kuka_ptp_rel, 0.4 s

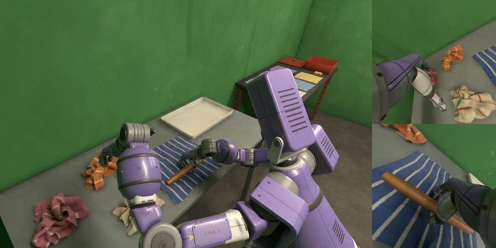R joints 74 13 -50 110 13 -104 54, 523 -3 861, 0 0 -100, 100 -2 0, 55, tips 15 12 124, 21 82 125, 4 82 125, -13 83 122. L joints 127 67 -63 98 73 -93 36, 544 364 1123, 0 0 -100, -98 -18 0, 96, tips 15 12 123, 21 -106 124, 4 -106 125, -13 -107 122. Torso joints 371. Base. Camera 5 653 1702, 53 -64 -56, -75 -66 5

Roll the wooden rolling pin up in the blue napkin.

R: PTP_REL {A1 2.61, A2 -0.82, A3 1.41, A4 1.23, A5 1.88, A6 -3.73, A7 -0.50}
R: GRIP(55.5)
L: PTP_REL {A1 -2.28, A2 1.64, A3 -0.02, A4 4.94, A5 0.59, A6 1.54, A7 2.57}
L: GRIP(94.8)
L: SET_thumb({thumb_x 0.1, thumb_y -5.7, thumb_z 1.2})
L: SET_index({index_x 0.0, index_y 4.8, index_z 1.2})
L: SET_middle({middle_x 0.0, middle_y 2.0, middle_z 0.0})
L: SET_ring({ring_x 0.0, ring_y 3.6, ring_z 0.0})
